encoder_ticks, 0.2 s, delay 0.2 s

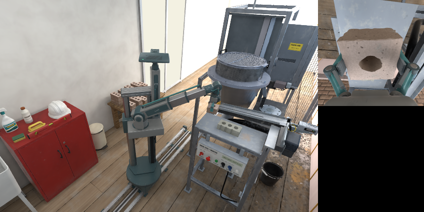R joints -77 114 141 141 0 -114 26, 200 662 1214, 1 1 -100, -78 63 0, 91. Torso joints 644. Base. Camera 1447 -62 2127, -82 15 -55, 18 98 0
1168,3351,141,141,2044,751,2344,91,644,0,0,2048

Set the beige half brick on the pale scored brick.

1223,3324,187,187,2045,776,2344,80,644,0,0,2048
